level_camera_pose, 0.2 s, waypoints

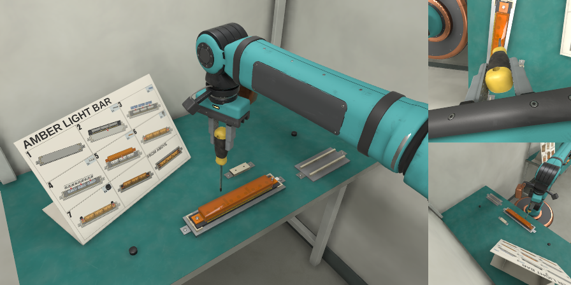R 14 480 600, 0 100 0, -82 0 58, 31. Camera 732, 0 63 78, 100 1 0
R504620400500600500418500558031

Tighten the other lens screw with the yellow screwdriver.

R510619405500600500401500514022
